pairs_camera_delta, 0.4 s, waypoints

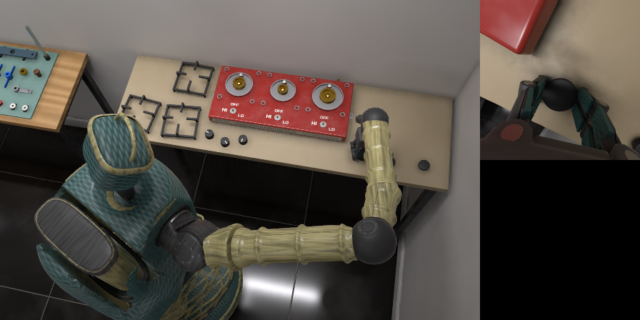R 448 -30 1777, 8 41 91, 100 -8 -5, 58. Base. Camera 2482, -8 -41 -91

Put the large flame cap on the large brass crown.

position x=+0 y=-2 z=-2 grip=-6 | base forward=+0 left=+0 turn_left=+0.0
